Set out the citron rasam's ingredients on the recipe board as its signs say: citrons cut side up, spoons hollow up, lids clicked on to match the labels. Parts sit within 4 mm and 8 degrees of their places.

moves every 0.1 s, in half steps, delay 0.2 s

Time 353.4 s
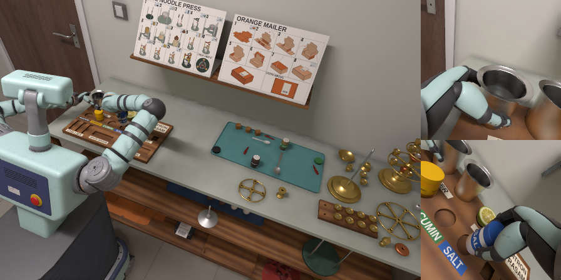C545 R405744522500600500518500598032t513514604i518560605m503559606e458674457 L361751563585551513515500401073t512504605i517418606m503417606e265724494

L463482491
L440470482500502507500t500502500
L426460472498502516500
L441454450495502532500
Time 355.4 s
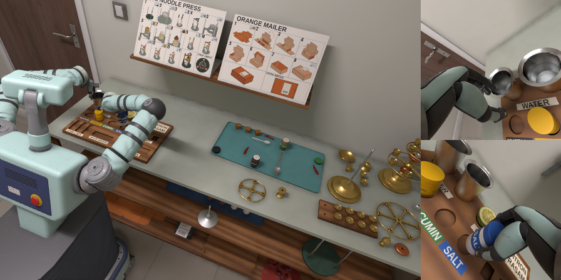C545 R405744522500600500518500598032t513514604i518560605m503559606e458674457 L362729547500600500511500401034t513484605i517439605m503437605e292694511

hold
R497508499 Lt500501500
R494528506
R494538506
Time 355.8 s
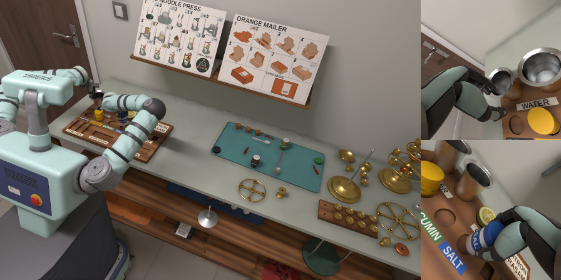C545 R405745522500600500519500598032t512514605i518559605m503559606e458674457 L362729547500600500511500401036t513485604i517436605m503436605e291694511

R498532501
R501524497
R501518497
R501512497
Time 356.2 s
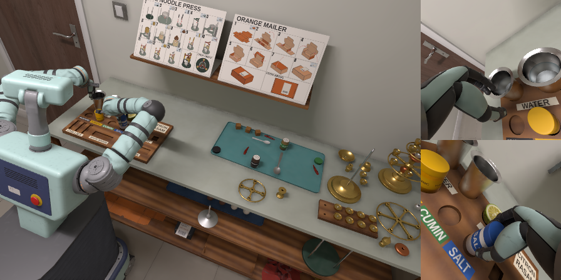C545 R404753523500600500519500598032t512514605i518559605m503559606e457679460 L362729548500600500511500401036t513485604i517436605m503436605e291694511

R501504497
L501496497
hold
Rt502518497m500494498
